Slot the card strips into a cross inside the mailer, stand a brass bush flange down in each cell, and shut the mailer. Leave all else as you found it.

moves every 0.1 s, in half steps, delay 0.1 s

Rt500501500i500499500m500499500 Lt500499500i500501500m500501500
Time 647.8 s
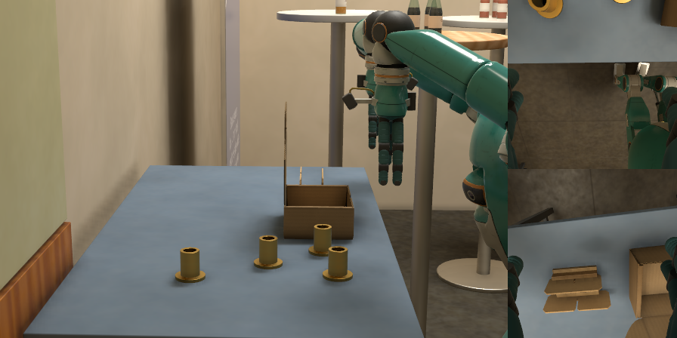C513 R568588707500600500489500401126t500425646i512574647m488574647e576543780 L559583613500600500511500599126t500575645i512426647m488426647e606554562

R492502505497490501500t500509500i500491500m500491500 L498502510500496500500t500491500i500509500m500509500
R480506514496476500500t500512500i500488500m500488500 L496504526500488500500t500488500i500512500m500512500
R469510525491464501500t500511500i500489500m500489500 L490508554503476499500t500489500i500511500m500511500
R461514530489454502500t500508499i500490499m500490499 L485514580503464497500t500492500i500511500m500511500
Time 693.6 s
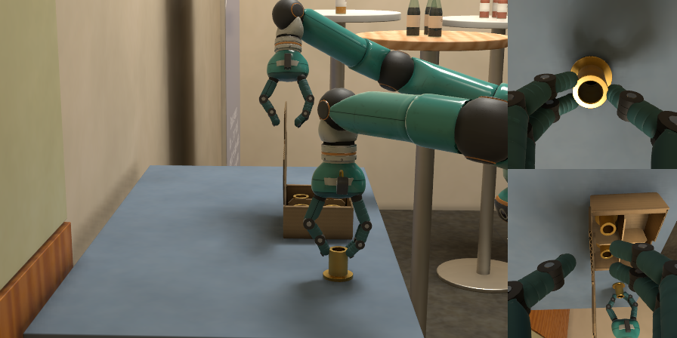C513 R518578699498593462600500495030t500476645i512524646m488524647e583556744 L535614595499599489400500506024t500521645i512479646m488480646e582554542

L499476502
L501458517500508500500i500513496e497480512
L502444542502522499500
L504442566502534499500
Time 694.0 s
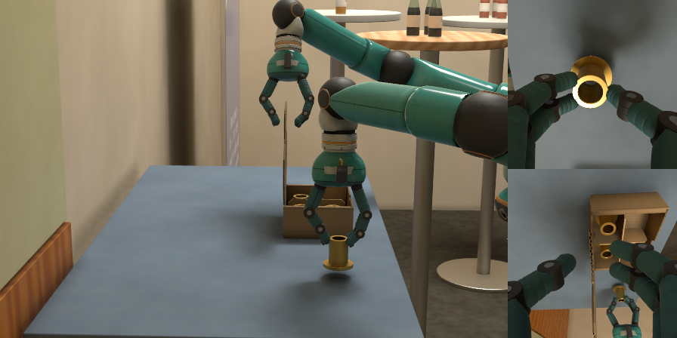C513 R518578699498593463600500496030t500476645i512524646m488524647e583556744 L536608597499599490401500510024t500521645i512479646m488480646e581552543

L506448585502546499500
L507458596502552499500
L507466598502552499500
L507472598502552501500e463480568
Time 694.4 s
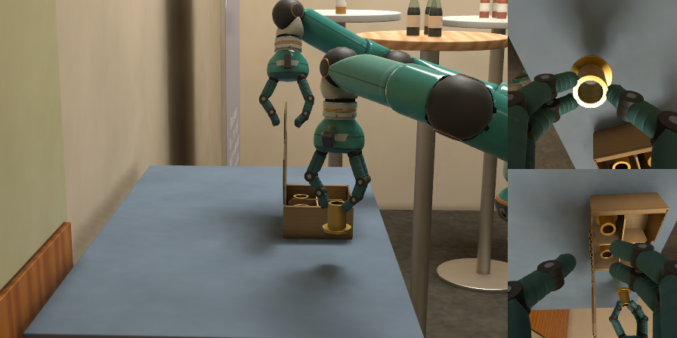C513 R518578699498593463600500496030t500476645i512524646m488524647e583556744 L537598616497600492410501544024t500521645i512479646m488480646e574548553

L507478598502552501500e468482568
L509482598502552501500e468486572
L507486596502552501500e472488575
L507490598502552501500
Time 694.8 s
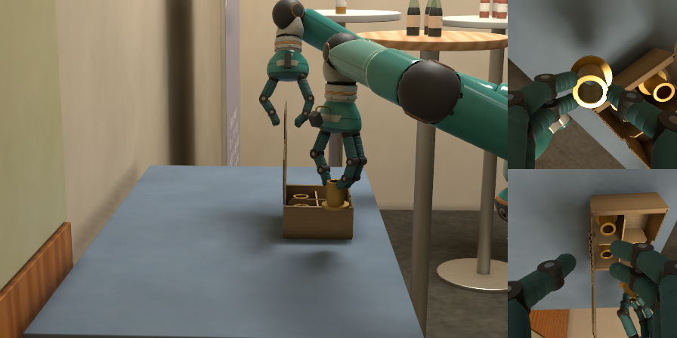C513 R518578699498593463600500495030t500476645i512524646m488524647e583556744 L538594638494600495434500575024t500521645i512479646m488480646e566544568

L507496598501550502500
L507498598501552502500
L507500598499552502500
L507502596499550502500
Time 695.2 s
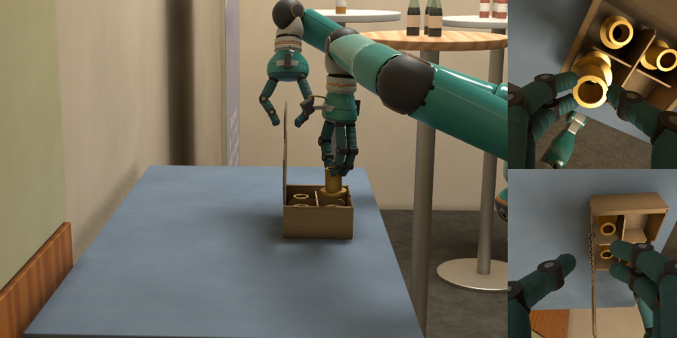C513 R518578699498593463600500495030t500476645i512524646m488524647e583556744 L539593659492600498467500595024t500521645i512479646m488480646e561544586

L506504592501548502500e494504577
L505504576501542502500e500500565
L505500556501530504500
L503498532501518502500
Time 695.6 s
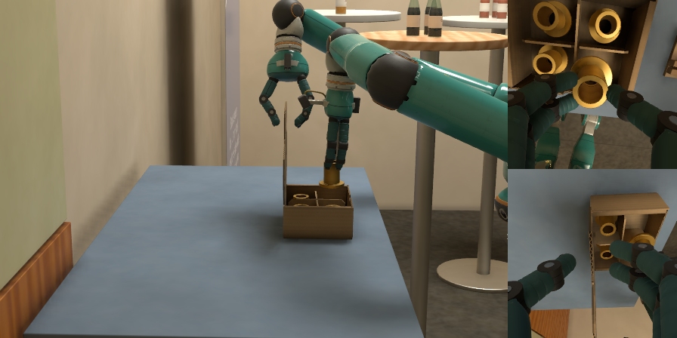C513 R518578700498593463600500495030t500476645i512524646m488524647e583556744 L540594677491600500500500600024t500521645i512479646m488480646e559545603

hold
L500500500
hold
hold
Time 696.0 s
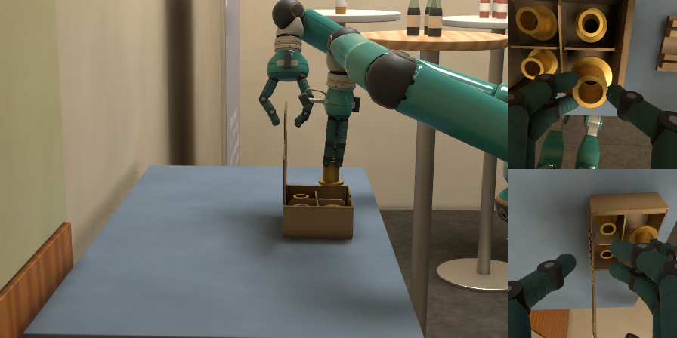C513 R518578699498593463600500496030t500476645i512524646m488524647e583556744 L541594680490599501505500600024t500521645i512479646m488480646e559545606

L502508501
L502522499498500499500
L502542499
L500558500
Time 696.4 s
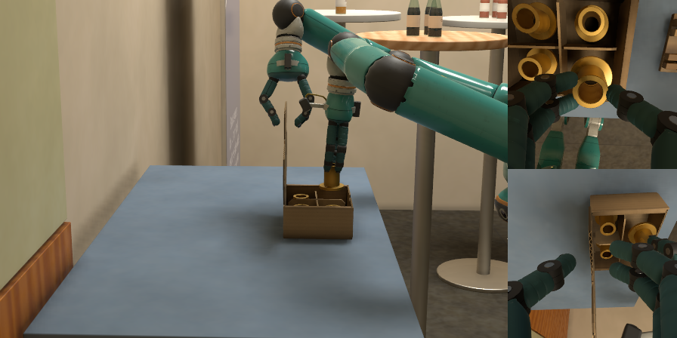C513 R518578699498593462600500496030t500476645i512524646m488524647e583556744 L541598680490600500505500600024t500521645i512479646m488480646e559546606

L500562500
L500556500
L502538501
L500524500
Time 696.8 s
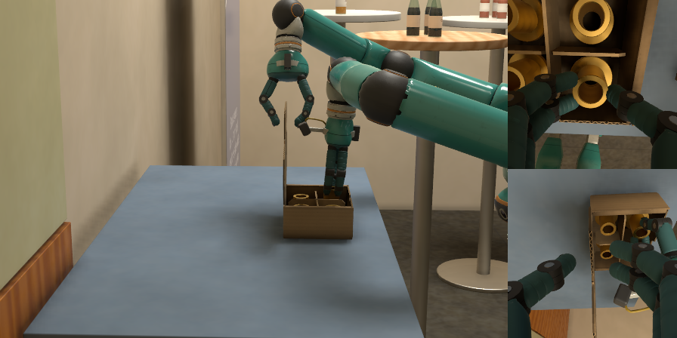C513 R518578699498593462600500495030t500476645i512524646m488524647e583556744 L541611680490600500505501600024t500521645i512479646m488480646e556552606

L500508500
hold
hold
Lt500488496i500510497m500509498
L500500500t500496499i500503499m500503499
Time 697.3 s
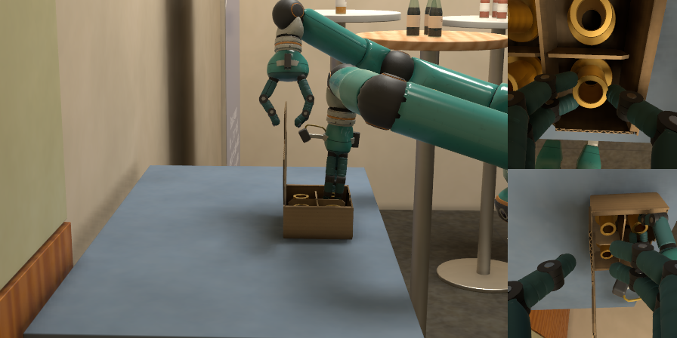C513 R518578699498593462600500495030t500476645i512524646m488524647e583556744 L541613680490600500505501600024t500521645i512479646m488480646e556553606

Lt500501500i500499500m500499500
Lt500502500i500498500m500498500
Lt500502500i500498500
L500498500
